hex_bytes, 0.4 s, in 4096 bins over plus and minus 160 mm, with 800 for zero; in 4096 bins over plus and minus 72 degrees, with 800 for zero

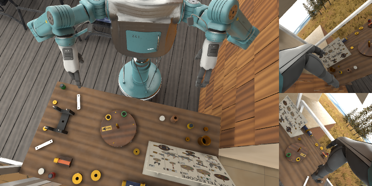R -226 641 318, 0 100 0, 3 0 -100, 68, tips 15 -9 124, 15 103 124, 6 44 74. L 242 598 312, 0 100 0, 4 0 100, 96, tips 15 12 123, 21 -106 124, 4 -106 125. Base. Camera 1122, 2 94 34, 100 -2 0

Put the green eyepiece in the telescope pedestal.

5726AFB4E7FD7FA6359C48038E480580A71B804800800800800800800800800800000800800800800800800800800800800800800
